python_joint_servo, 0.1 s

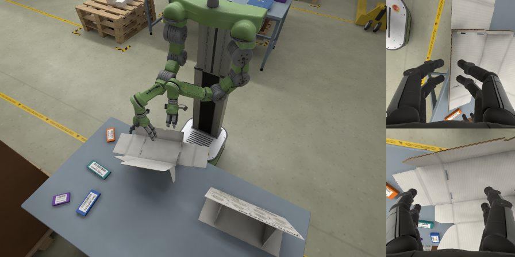R joints -4 -4 61 55 46 -128 -50, 566 -166 915, 16 2 -99, -16 99 -1, 126, tips 19 -74 146, 18 74 147, -18 74 147, -18 -74 147. L joints -47 -13 47 86 33 -140 -69, 422 -45 921, 35 11 -93, 88 29 37, 25, tips 18 20 146, 18 -20 146, -18 -20 146, -18 20 146. Torso joints 731. Base. Camera 1080 416 1959, -54 -25 -80, -46 89 2
right.servo_j([-0.062, -0.077, 1.059, 0.964, 0.803, -2.229, -0.868])
right.gripper.move(0.126)
right.move_thumb(0.019, -0.074, 0.146)
right.move_index(0.018, 0.074, 0.147)
right.move_middle(-0.018, 0.074, 0.147)
right.move_ring(-0.018, -0.074, 0.147)
left.servo_j([-0.821, -0.226, 0.822, 1.499, 0.584, -2.448, -1.212])
left.gripper.move(0.025)
left.move_thumb(0.018, 0.020, 0.146)
left.move_index(0.018, -0.020, 0.146)
left.move_middle(-0.018, -0.020, 0.146)
left.move_ring(-0.018, 0.020, 0.146)
torso.move(0.731)
base.move(0.000, 0.000, 0.000)

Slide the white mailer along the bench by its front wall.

right.servo_j([0.037, -0.130, 1.070, 1.024, 0.824, -2.273, -0.819])
left.servo_j([-0.830, -0.235, 0.832, 1.496, 0.565, -2.427, -1.243])
left.gripper.move(0.026)
left.move_thumb(0.018, 0.021, 0.146)
left.move_index(0.018, -0.021, 0.146)
left.move_middle(-0.018, -0.021, 0.146)
left.move_ring(-0.018, 0.021, 0.146)
torso.move(0.729)
